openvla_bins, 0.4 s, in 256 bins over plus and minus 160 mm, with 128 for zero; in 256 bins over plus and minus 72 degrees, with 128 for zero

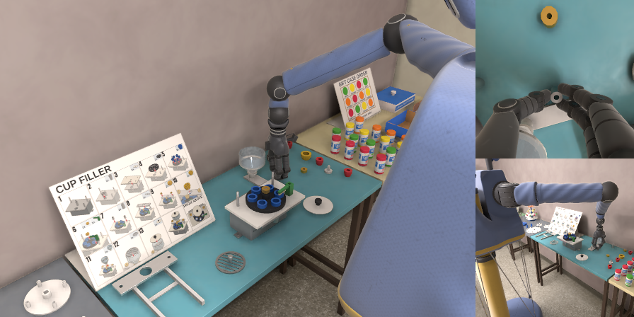R 153 61 1684, 2 86 51, 37 47 -80, 8, tips 0 -17 176, 15 14 178, -15 14 177. Base. Camera 961, -1 -86 -52

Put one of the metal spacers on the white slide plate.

127 102 111 129 127 127 0 128 130 127 128 127 127 128 128 128 128 128 128
